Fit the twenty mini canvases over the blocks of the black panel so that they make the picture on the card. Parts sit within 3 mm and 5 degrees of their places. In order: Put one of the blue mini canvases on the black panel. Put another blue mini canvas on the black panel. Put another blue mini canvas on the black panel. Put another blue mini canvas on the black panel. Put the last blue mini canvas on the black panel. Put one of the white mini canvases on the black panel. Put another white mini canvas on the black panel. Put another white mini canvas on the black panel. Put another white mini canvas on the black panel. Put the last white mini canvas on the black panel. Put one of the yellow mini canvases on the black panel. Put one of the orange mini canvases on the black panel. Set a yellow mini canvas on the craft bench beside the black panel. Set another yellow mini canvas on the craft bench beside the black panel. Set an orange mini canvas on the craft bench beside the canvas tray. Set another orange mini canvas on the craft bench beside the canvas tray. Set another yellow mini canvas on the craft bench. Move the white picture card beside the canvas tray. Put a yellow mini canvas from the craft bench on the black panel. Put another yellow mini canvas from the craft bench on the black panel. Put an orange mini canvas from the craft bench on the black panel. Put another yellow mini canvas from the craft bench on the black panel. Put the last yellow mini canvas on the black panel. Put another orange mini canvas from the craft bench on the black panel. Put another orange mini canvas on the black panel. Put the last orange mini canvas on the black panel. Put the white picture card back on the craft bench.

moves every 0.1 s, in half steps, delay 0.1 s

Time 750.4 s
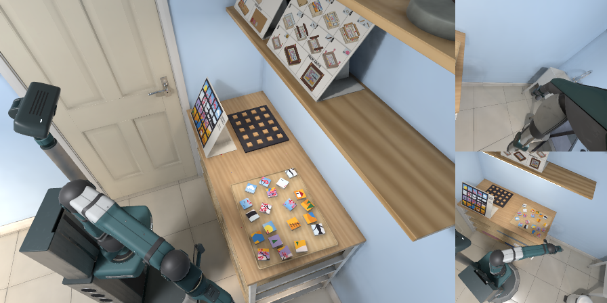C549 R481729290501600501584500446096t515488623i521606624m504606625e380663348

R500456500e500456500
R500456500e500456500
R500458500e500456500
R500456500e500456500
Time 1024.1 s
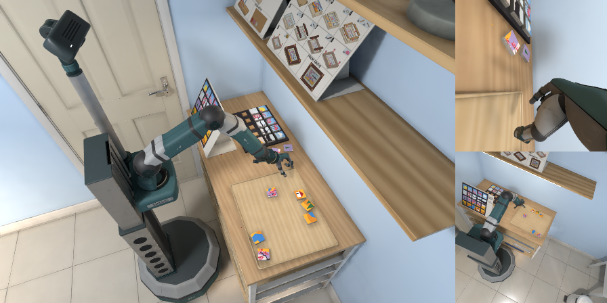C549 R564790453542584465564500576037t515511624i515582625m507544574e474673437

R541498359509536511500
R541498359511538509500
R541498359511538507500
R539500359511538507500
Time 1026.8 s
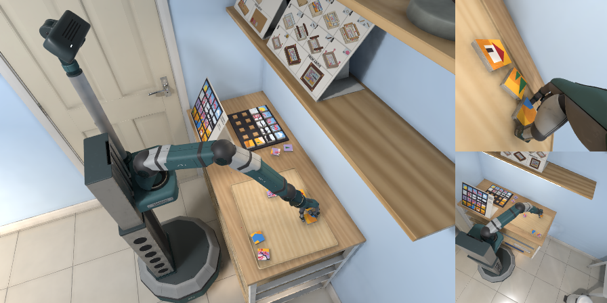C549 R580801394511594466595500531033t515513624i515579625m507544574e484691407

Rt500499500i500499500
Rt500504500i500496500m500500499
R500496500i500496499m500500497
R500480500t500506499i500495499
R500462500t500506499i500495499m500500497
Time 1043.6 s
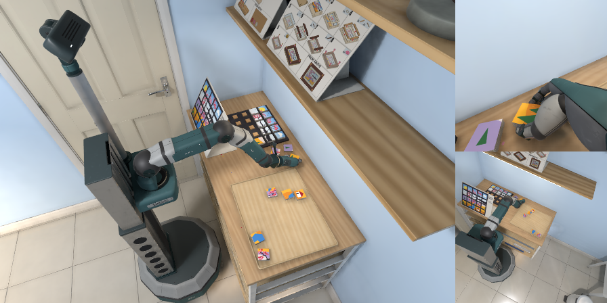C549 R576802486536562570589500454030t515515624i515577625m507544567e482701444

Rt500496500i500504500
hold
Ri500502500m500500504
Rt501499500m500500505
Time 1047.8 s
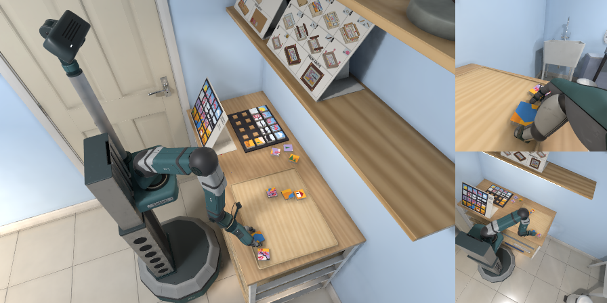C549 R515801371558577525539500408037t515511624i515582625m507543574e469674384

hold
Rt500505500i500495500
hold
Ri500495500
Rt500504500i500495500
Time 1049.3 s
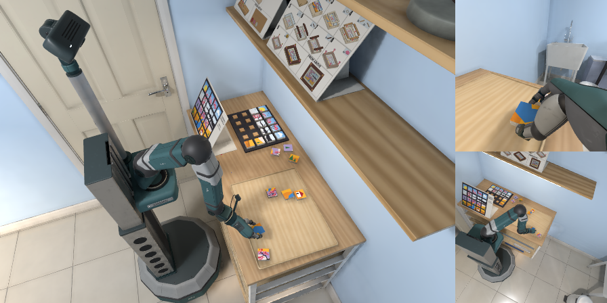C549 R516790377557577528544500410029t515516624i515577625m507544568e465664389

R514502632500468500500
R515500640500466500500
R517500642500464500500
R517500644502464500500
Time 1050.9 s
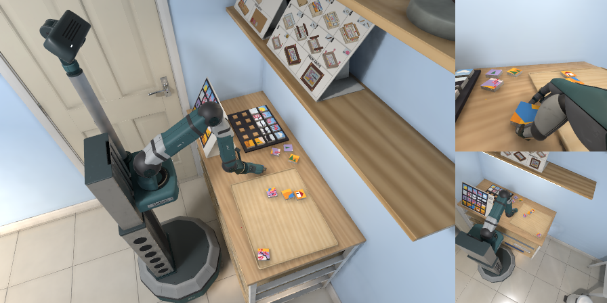C549 R525801470518581555595500469029t515516624i515577625m507543567e473673442

R505500507457460508500
R505494509451452505500
R505494509449446503500
R501496508450440497500
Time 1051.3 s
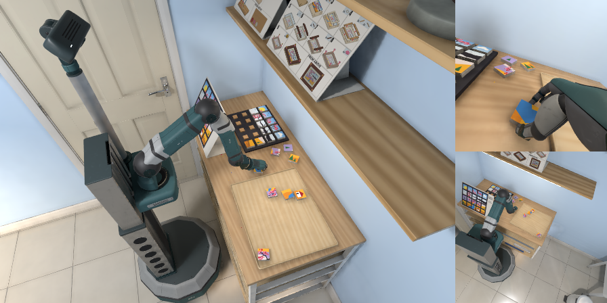C549 R525802470502595530600499498029t515516624i515577625m507543567e470670442

R501498510450436493500
R499498510453432486500
R495500510456430482500
R493500507458432476500t501506500i500495500m500501499
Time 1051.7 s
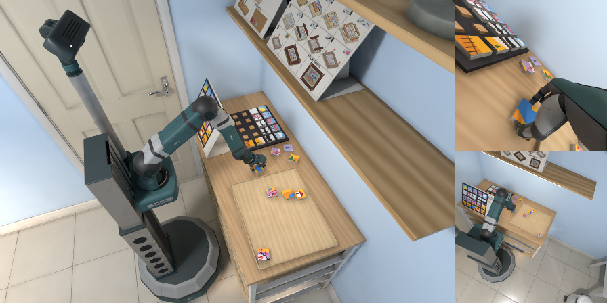C549 R525802470503600496590499543029t515516624i515576625m507543567e468668444

R493502505461436470500
R492504503465440467500
R490504503467446463500
R490504503472454461500
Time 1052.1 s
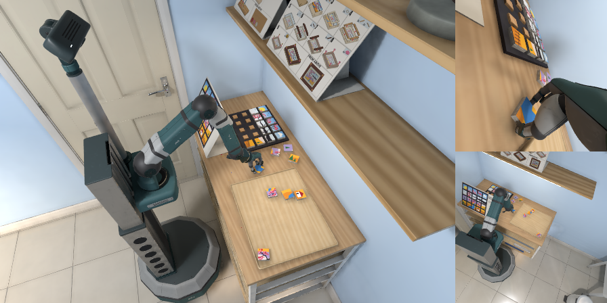C549 R524802471530592476562500578029t516516624i515577626m507544566e467668446

R490506501475460462500
R494506499483472468500
R496504500490484479500
R498502500495492489500
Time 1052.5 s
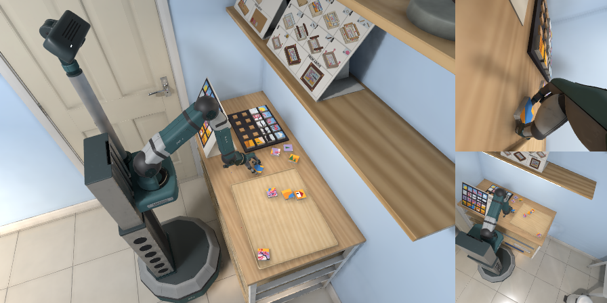C549 R524802471558578474541500591030t516516625i515577626m507544566e469672449

hold
hold
hold
Rt500502500i500497500
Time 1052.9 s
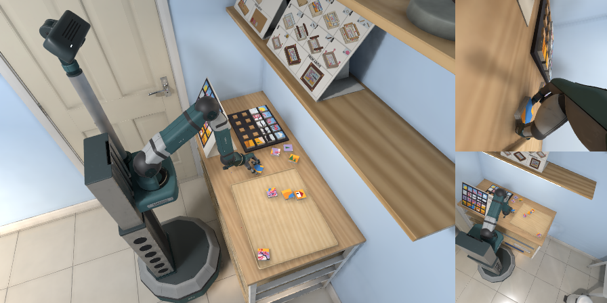C549 R524802471560576474539500592030t516516625i515577626m507544566e469673450

Rt500501500i500499500
Rt500498500i500502500
Rt500496500i500504500
Rt500495500i500506500m500500502
Ri500504500m500499505
Rm500500506
Rm500499505
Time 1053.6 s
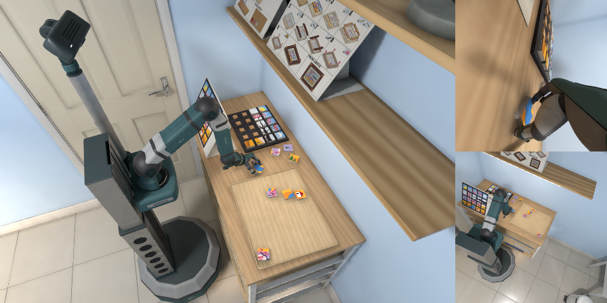C549 R524802471560576474539500592037t516511625i515583626m507544568e469673450

R500490500m500500504
R500472500t499500500
R500452498
R499440494500502500500
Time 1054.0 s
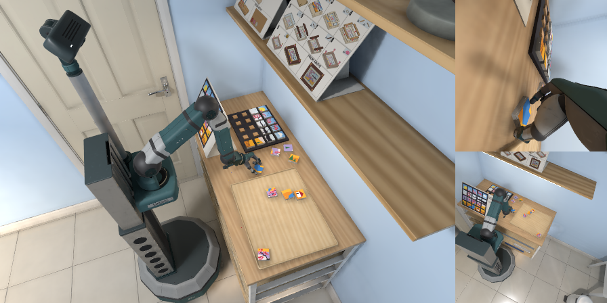C549 R524800471560576474539500592038t516510625i515583626m507544574e468671449

R500450474502506502500
R499474442502514504500
R501492406503524506500
R501498378505532509500
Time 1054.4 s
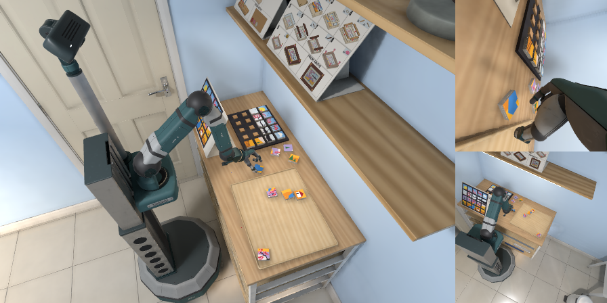C549 R523790465558576472543500590038t515510625i515583626m507544574e463662444

R501498363505538509500
R501498358505540509500
R502500356507540509500
R502500354507542509500
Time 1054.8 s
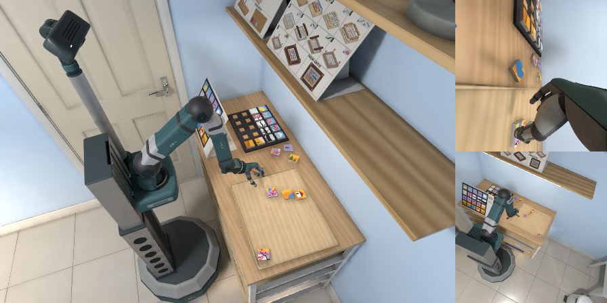C549 R523790440545581463564499577038t515510625i515583626m507544574e465659431

R502498352507544507500
R502498352507544507500
R500498351507544507500
R500498349510544505500
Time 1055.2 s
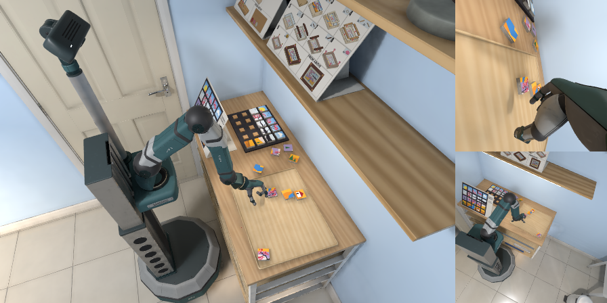C549 R523790411529586457584500554038t515510625i515583626m507544574e465658416

R500498349510544505500
R500498349510544503500
R498500349510542503500
R496504349510542503500
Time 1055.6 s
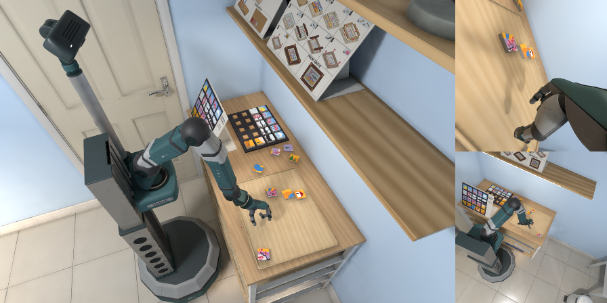C549 R522790382512589457596500526038t515510625i515583626m507544574e463657401

R497510365508536501500
R498518391506528501500
R497522427504518500500
R498518462
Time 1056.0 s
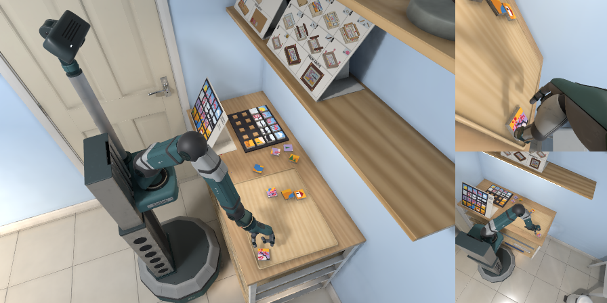C549 R522792356501592461600500501038t515510625i515583626m507544574e462661388

hold
hold
hold
R500506500
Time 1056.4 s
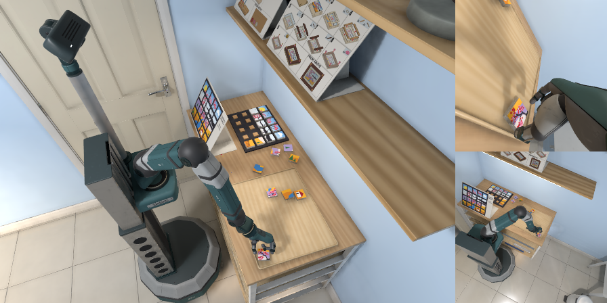C549 R521795352499592462600500498038t515510625i515583626m507544574e462663385

R500512500
R500520500
R502520500
R506514501
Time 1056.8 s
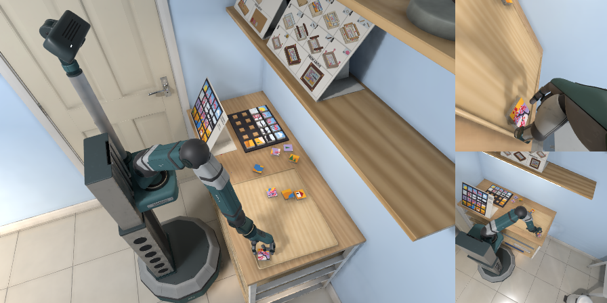C549 R521797352499592462600500498038t515510625i515583626m507544574e463665385

R510508501
R516502500
R520500498502500500500
R516498500
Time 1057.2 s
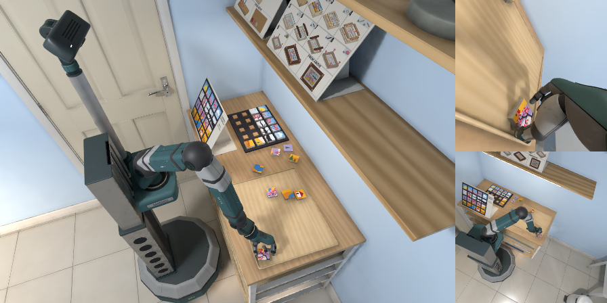C549 R523799352499593462600500498038t515510625i515583626m507544574e465667384

R506494501
R498484500
R494476499
R494480501
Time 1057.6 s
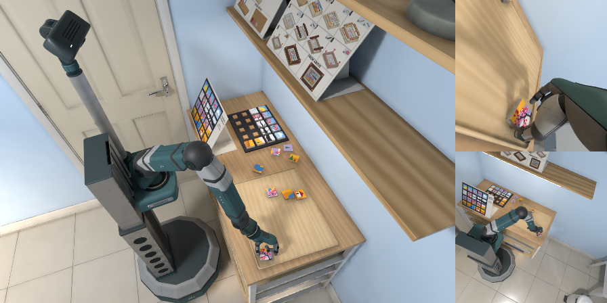C549 R525798352499593463600500498038t515510625i515583626m507544574e465667385

R496490502
hold
hold
hold
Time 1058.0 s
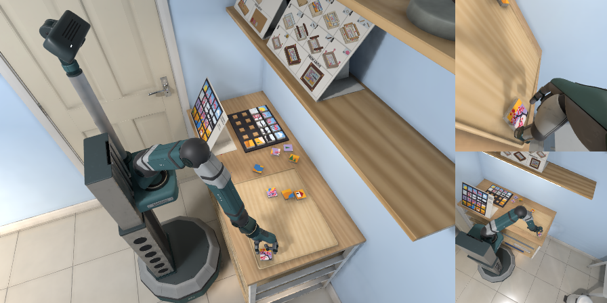C549 R524795352499593463600500498038t515510625i515583626m507544574e463664386

R500510500498498500500
R498522500496498500500
R498530500496496500500
R496528500
R498518502498498500500
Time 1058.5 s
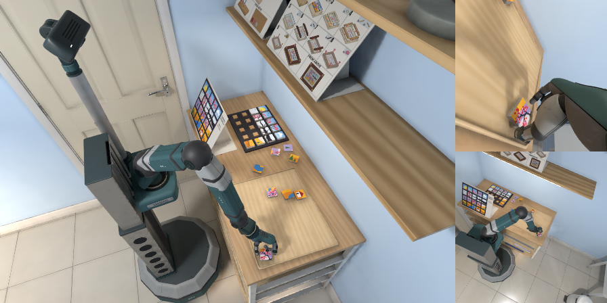C549 R524798352500592461600500499038t515510625i515583626m507544574e465667385

hold
hold
hold
Rt500510500i500490500
Rt501504500i501497500m500500499
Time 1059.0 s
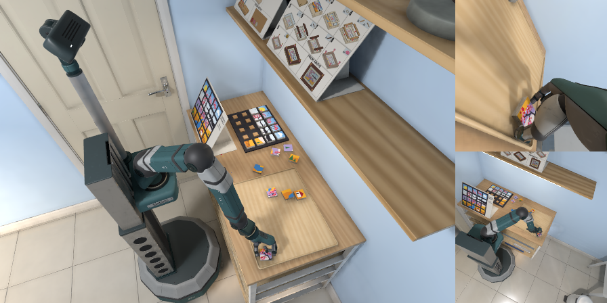C549 R524801352500592460600500500038t515510625i515583626m507544574e466669384

Rt500503500i500497500m499500500
Ri500497499
Rt500504499i500492499m500500499
Rm500500497
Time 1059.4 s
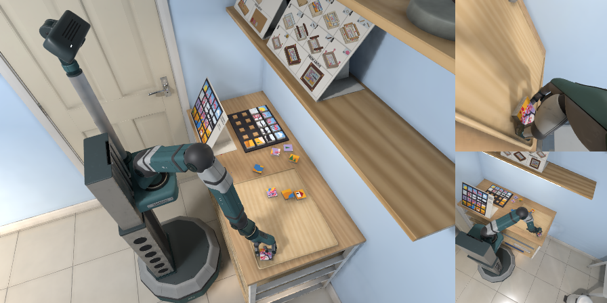C549 R524801352500592460600500500032t515514625i515578626m506544574e466669384

R500490500t501505499
R500472500t501506500m500500497
R500454504m500500497
R501446508500498500500t500506500m500500497
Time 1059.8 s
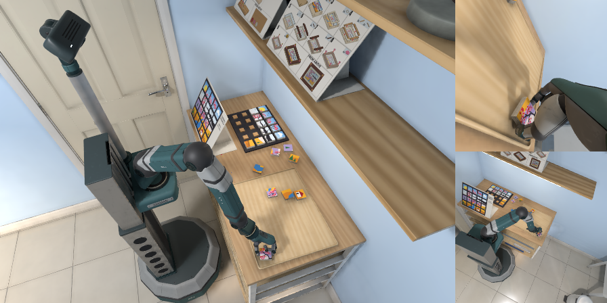C549 R524798352500592460600500500030t515515624i515576625m506544571e465667385

R503458532500494500500
R508478567500486500500m500500497
R513494602500478500500
R518500624500474500500
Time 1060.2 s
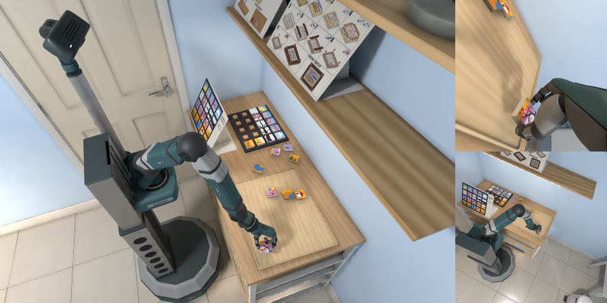C549 R525790359502592460600500505030t515515625i515576625m506544568e462660390

R519502636500470500500
R519502642500470500500
R519500644502470500500
R519500644502468500500
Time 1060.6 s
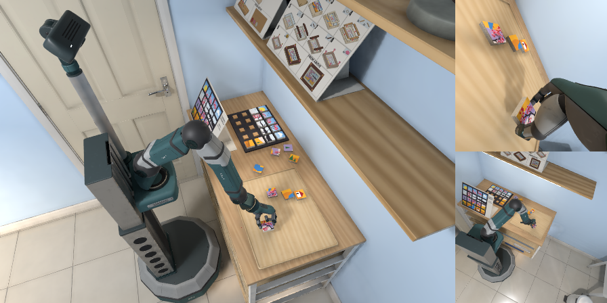C549 R528790384510591461597500525030t515515625i515576625m506544566e464659402

R520500647500468500500
R520500647502468500500
R518500648502470500500
R518500648502470500500
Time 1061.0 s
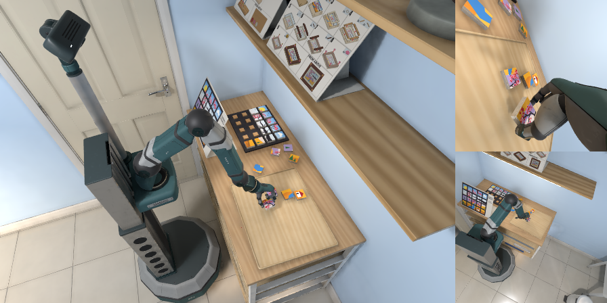C549 R532790413518591464589500546030t515515625i515576625m506544566e466658416

R518500646500470500500
R518500646500470500500
R518500648502472500500
R518500648502474500500
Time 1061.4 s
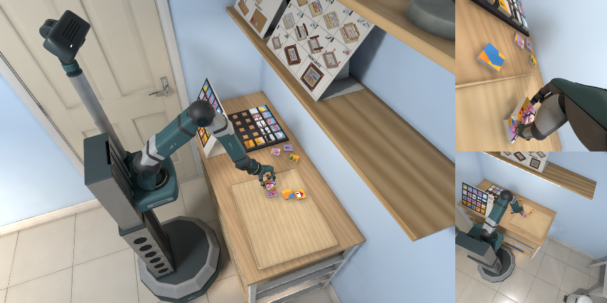C549 R536790441525591468577501563030t515515625i515576625m506544566e466660430

R519502644502474500500
R517506638500476498500
R513522618500480498500
R508546585500486498500
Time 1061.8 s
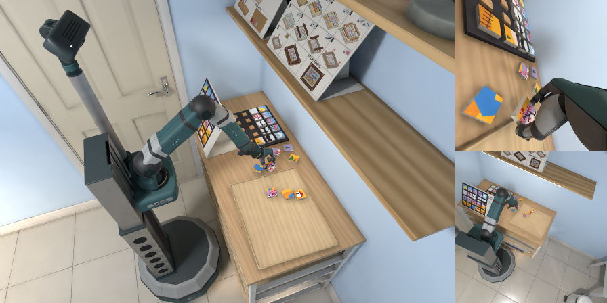C549 R540791470530592474565501576030t515515625i515576625m506544566e467665442

R501558550497486494500
R498552524492478483500
R493536509485472472500
R492518503481468466500
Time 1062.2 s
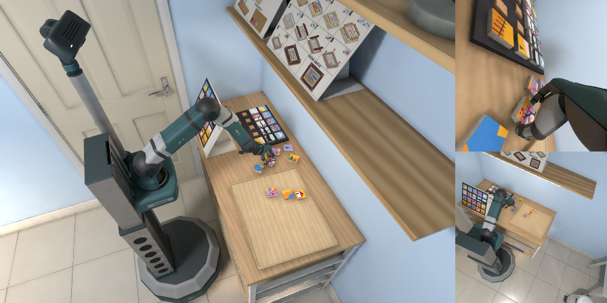C549 R542800481538589475555500584030t515515625i515576625m506544566e470675450

R492508501485474468500
R496504500490484479500
R498502498495494489500
R500500500498498496500
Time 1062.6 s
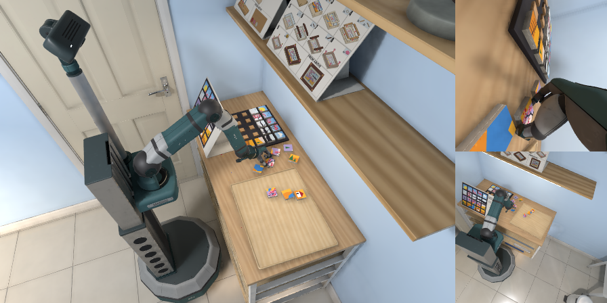C549 R541802482559577475539500592030t515515625i515576625m506544566e471678452

R500500500
hold
hold
Rt500503500i501497500
Rt499500500i500499500
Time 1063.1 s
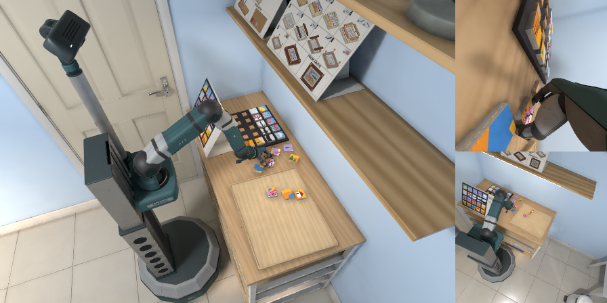C549 R541802482561575475538500593030t515515625i515576625m506544566e471678452

Rt500498500i500502500
Rt500496500i500504500
Rt501495500i500505500
Rt500497500i500505500m500500501
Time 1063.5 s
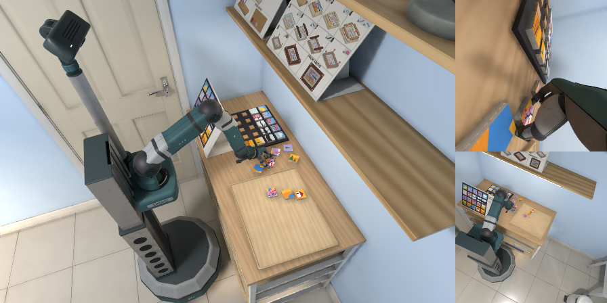C549 R541802482561575475538500593034t515512625i515579625m506544566e471678452

Rt500499500m500500504
Rm500500506
R500490500m500500506
R500470500m500500504
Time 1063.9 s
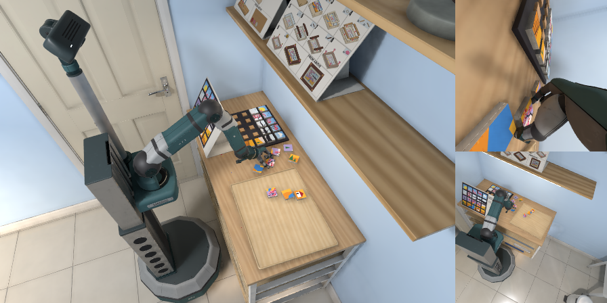C549 R541802482561575475538500593038t515510625i515583625m506544570e471678452

R500456500
R498452500m500500501
R500460500502502504500m500500501
R502474498503506508500
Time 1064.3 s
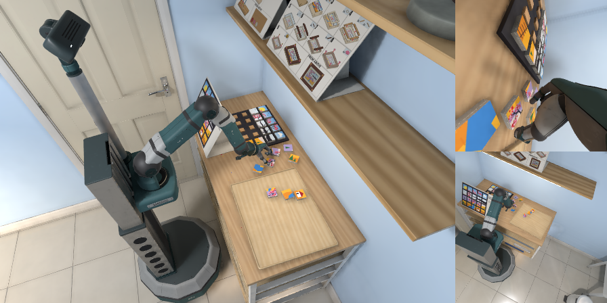C549 R541794482561575475538500593038t515510625i515583625m506544573e468672450

R504480498508514517500
R506478499514522525500
R508472501519530534500
R508470499523538536500
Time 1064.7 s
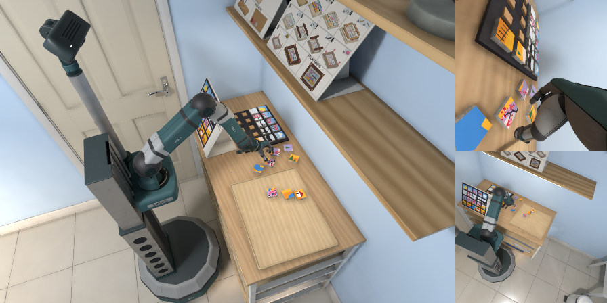C549 R541789482547585475548499588038t515510625i515583625m506544574e466668448

R508470499527544535500
R508472497529548533500
R508470497531552531500
R507472495532554527500
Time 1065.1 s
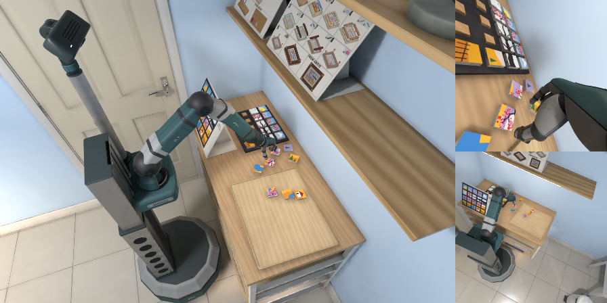C549 R542784482517597482574499568038t515510625i515583625m506544574e464664446

R505476494530548521500
R502484496523538514500
R502490498515524507500
R502496498
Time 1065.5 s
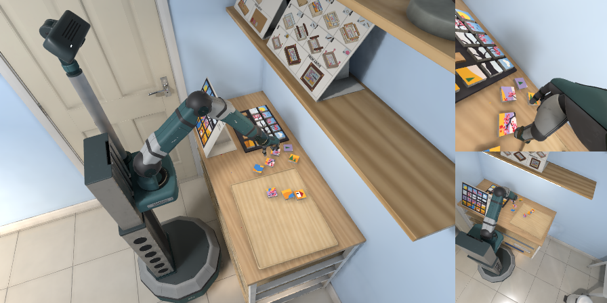C549 R542780481500600499591500541038t515510625i515583625m506544574e463662443

hold
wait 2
Ri500501500m500500501
Rt500495501i501507501m500501512
Rt500487500i504511501m499512532
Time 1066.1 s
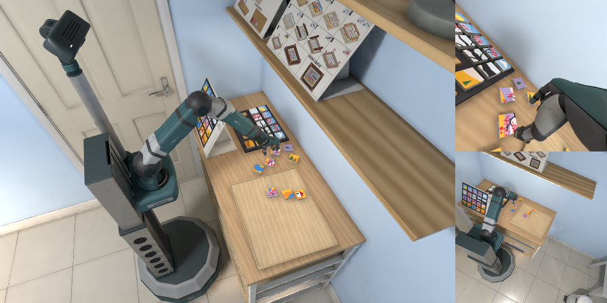C549 R542779481500600500592500539038t515510625i515583625m506543575e463661443

Rt500481499i505519499m498539547
Rt500482498i505514499m498559539
Ri503511498m499545521
Rm500526503
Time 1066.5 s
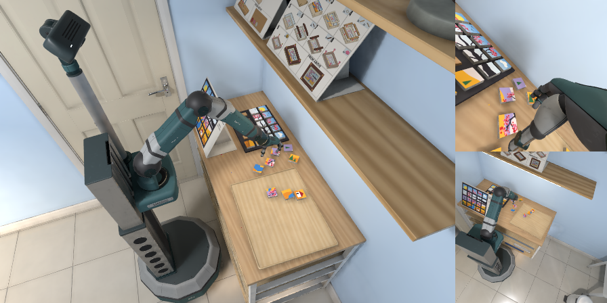C549 R542779481500600500592500540090t515490624i520603625m504587625e463661443

Rm500512499
hold
hold
R489486513500500504500t500504501i500498501m500498500
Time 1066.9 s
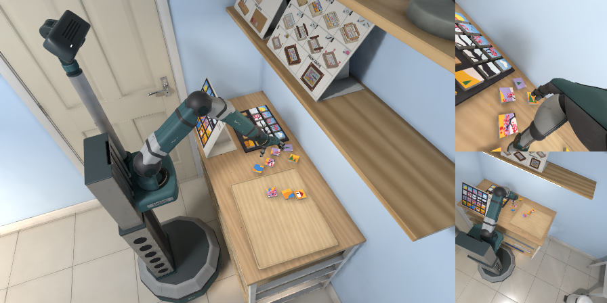C549 R542779481500600500592500540096t515488623i521605624m504605626e463661443

R475470528501500508500t500517502i500488501m500489500
R455444554502500516500m500488500
R437426576502500522500t500513500i500488500m500489500
R425414591502500526500t500509500i500490500m500488500
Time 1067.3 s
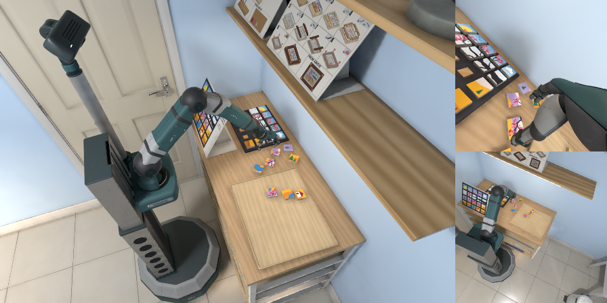C549 R536772489492600501592506540077t515503625i521594626m504595625e459658444

R421412597500500526500t500510500i500489500m500488500
R418416601498500526500t500513500i500489500m500488500
R416420603496500526500i500489500m500488500
R416428603494500526500t500509500i500490500m500489500
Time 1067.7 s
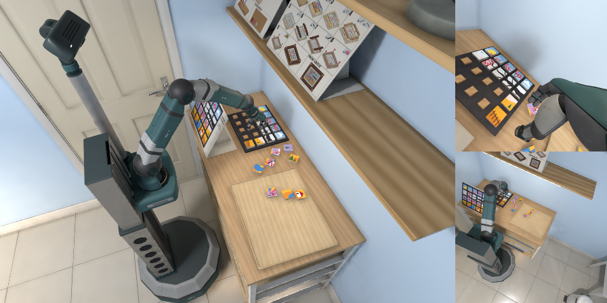C549 R519754508475597501589523540052t515515625i521581626m504582626e448651448

R416438603492500525500t501505499i500495499m500497499
R416446603490502525500t500501500i500496500m500496500
R414454602488502523500t501505499i500494499m500497499
R414462602486502521500t501515497i500488498m500493499
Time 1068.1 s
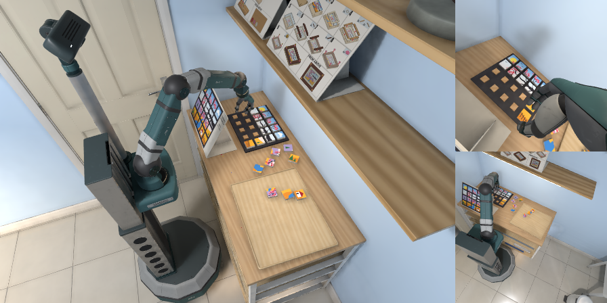C549 R502742528459591495584540537038t515520624i521573625m504574625e443651456

R414468602484502519500t500504500i500498500m500499500
R416472603484502517500t499497501i500504501
R419478597483504514500
R430484580485504513500
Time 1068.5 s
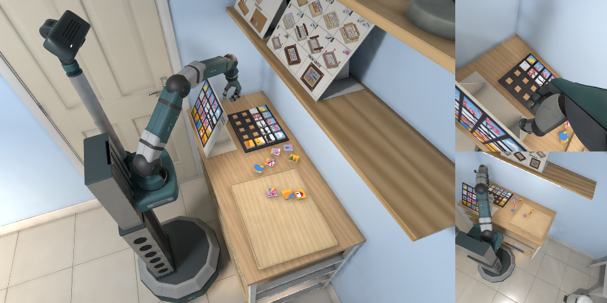C549 R484735548447584486578554531031t515525624i521570625m504571625e440659469

R448490557489502509500
R473494532494502503500
R491498511
R498500502
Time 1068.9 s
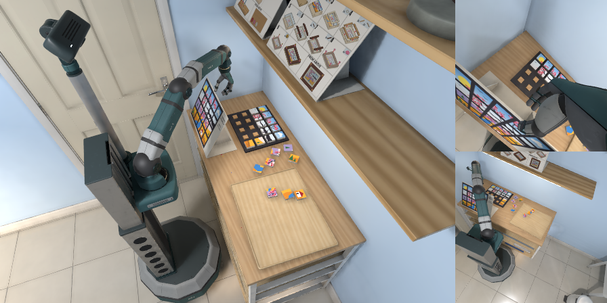C549 R475733558443580481576560525035t515522625i521572626m504572625e439670480

hold
hold
hold
R498506498t501507500i500494500m500495500
R492516495
